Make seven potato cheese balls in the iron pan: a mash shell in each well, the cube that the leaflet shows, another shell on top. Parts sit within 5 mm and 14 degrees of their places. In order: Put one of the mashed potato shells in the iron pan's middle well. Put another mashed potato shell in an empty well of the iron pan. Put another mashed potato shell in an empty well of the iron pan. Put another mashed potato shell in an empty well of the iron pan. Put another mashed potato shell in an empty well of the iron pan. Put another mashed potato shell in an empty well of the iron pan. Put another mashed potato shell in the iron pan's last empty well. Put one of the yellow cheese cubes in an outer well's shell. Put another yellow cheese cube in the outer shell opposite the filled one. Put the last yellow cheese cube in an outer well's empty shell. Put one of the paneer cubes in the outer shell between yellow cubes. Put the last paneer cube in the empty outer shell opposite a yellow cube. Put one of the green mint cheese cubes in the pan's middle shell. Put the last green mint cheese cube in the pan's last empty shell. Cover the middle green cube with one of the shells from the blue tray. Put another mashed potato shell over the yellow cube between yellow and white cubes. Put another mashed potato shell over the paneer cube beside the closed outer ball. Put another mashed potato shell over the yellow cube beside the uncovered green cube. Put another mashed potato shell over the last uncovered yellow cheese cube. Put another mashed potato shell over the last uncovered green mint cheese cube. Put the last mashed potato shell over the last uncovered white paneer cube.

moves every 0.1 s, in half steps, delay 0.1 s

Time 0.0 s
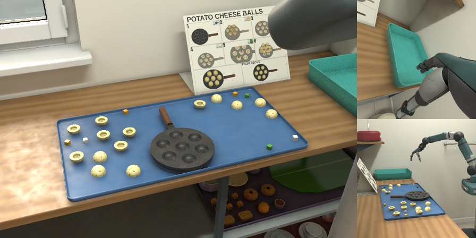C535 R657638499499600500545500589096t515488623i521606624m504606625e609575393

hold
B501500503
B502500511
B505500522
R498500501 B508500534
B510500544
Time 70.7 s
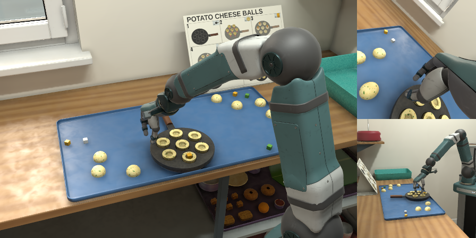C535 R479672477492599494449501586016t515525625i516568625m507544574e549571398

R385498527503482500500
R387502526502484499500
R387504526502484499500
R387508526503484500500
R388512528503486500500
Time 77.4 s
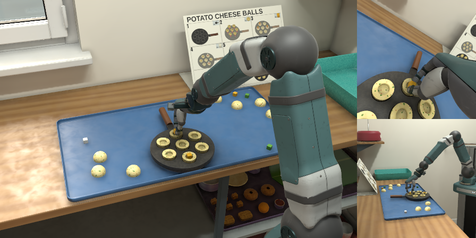C535 R503680495480598496482500598002t515536624i516561625m507544564e552574408

R500500500
hold
Rt500505499i501495499
Rt500501500i500498500
Rt500499500i500501500
Rt500497500i500503500
Rt500495500i500505500
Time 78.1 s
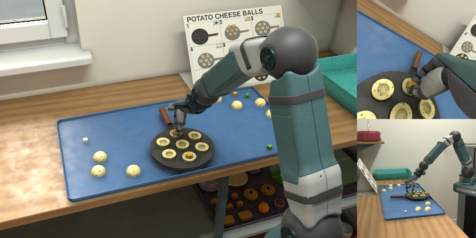C535 R503680495480598496482500598003t515535625i515562625m507544564e552574408

Rt500490500i500508500m500499504
Ri500508500m500500504
Rm499500506
R500496500t500499500i500499500m499500506
R504480505
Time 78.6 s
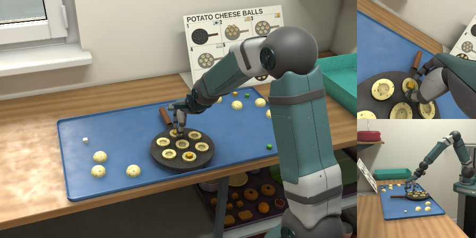C535 R503680495480598496482500598018t515525624i516571625m507544569e552574408

R513466515500504500500
R533468537498510501500m500500502
R552480560498516501500
R565488576500520503500
R571490579501520502500
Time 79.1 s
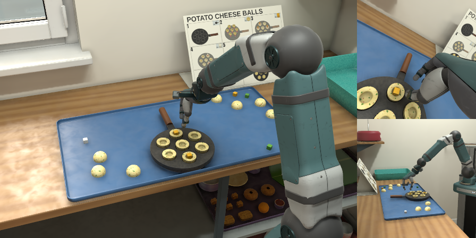C535 R509674503480598497488500599016t515525624i516569625m506543574e554574408

R573490582501520502500
R574490584501520502500
R574492584501520502500
R575494581501518502500
R575500581501518502500
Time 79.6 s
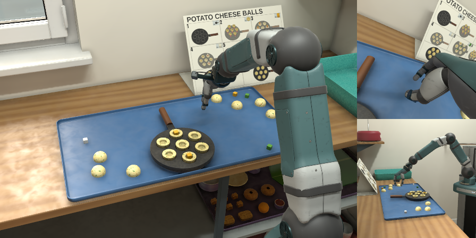C535 R527672524477597501507500600016t515525624i516569625m506543574e558579419

R573504582501518502500
R573508582501516502500
R573510582501516502500
R573510582501516502500
R573512579501514502500
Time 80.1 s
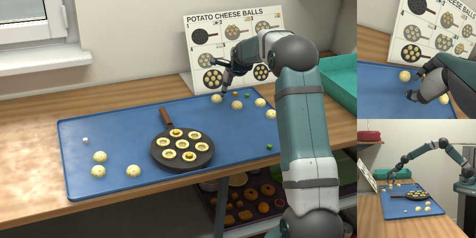C535 R545673546476597504522501598016t515525624i516569625m506543574e562589433

R571512576504514502500
R564514571504512502500
R544524550503508500500
R524536526
R509526508
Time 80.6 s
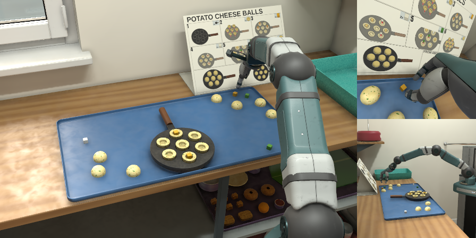C535 R561677564476597508533501595016t515525624i516569625m506543574e568605446

hold
R500500500
hold
R498502501
R490510503
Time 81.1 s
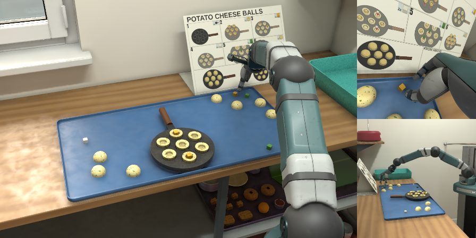C535 R562680566476597509533500594016t515525624i516569625m506543574e568607447

R482520507500498500500
R481530508
R485530507500498500500
R491526502
R497520500
